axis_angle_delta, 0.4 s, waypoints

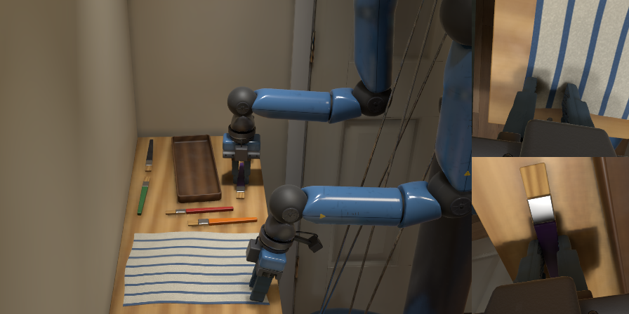R 344 -279 14, 0 0 -100, 96 -27 0, 19. L 419 147 16, 24 -5 -97, -23 -97 0, 30. Base. Camera 726 1160 978, -21 -83 -52, -97 24 1

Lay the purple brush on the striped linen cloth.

right position: 2.5 3.4 5.2; rotation: 0.10 0.93 -0.34 0.6; gripper: 0.0
left position: 0.0 0.1 -0.2; gripper: 3.0
base: 0.0 0.0 0.0
